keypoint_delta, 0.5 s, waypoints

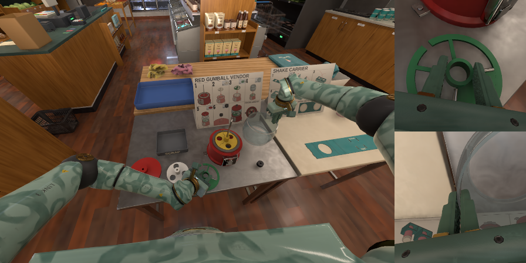R 406 493 481, 17 99 3, -97 17 -19, 4. L 41 613 242, 50 64 59, 76 -1 -64, 35. Base. Camera 634, 0 77 64, 100 0 0

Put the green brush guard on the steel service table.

R500499500495502499504500501 L500501499518500485479501517 B500500500
